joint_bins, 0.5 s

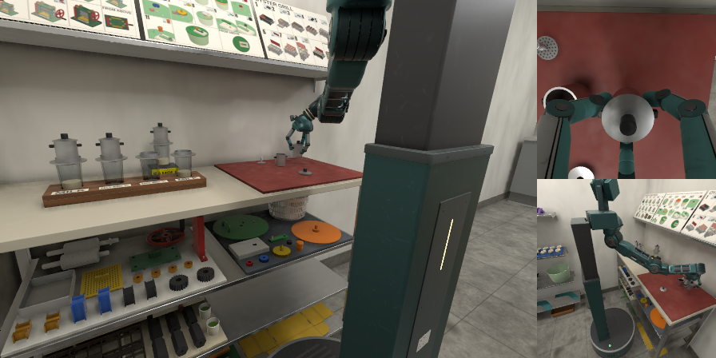R joints 40 56 48 49 -97 86, 608 -303 87, 26 0 -97, -49 -86 -13, 45, tips 0 -29 152, 27 16 152, -28 16 152. Torso joints 636. Base. Camera -342 496 266, 80 -54 -26, -55 -84 3

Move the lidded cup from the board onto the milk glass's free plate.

100 99 244 135 90 213 52 128 128 128 128 128 128 128 128 128 128 128 128 128
